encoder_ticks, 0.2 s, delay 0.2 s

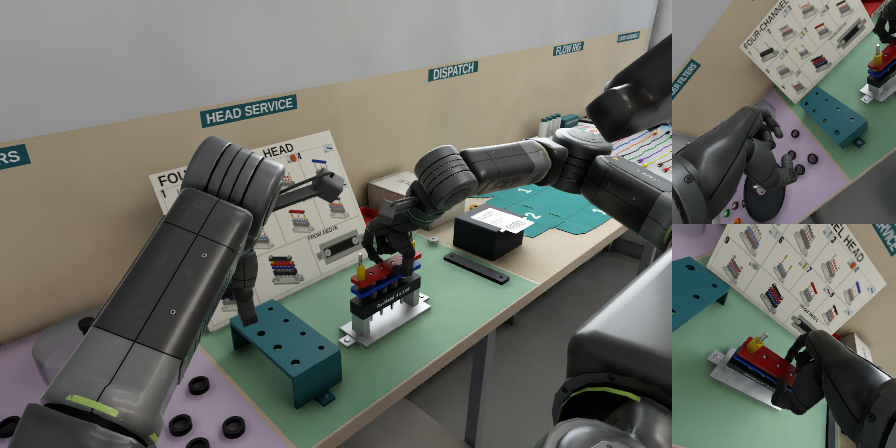R joints 106 27 -84 111 63 -93 81, 501 -48 954, 0 -3 -100, 100 0 0, 15, tips 16 26 106, 17 67 108, 6 45 62, -10 43 56, -22 42 51. L joints 121 69 -80 120 88 -86 43, 442 269 1053, 0 0 -100, -99 17 0, 16, tips 17 -25 106, 17 -69 107, 6 -43 74, -10 -41 66, -22 -39 60. Torso joints 197. Base. Camera -10 476 1390, 70 -57 -43, -64 -77 -4
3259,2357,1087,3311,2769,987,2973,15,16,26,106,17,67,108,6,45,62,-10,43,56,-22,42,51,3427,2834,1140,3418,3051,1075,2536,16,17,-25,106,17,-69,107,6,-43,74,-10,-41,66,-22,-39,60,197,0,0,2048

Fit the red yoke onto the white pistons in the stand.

3260,2356,1087,3310,2769,987,2973,16,16,25,106,17,68,108,6,45,62,-10,43,55,-21,42,51,3426,2834,1140,3418,3050,1075,2536,16,17,-25,106,17,-69,107,6,-43,74,-10,-41,66,-22,-39,60,197,0,0,2048
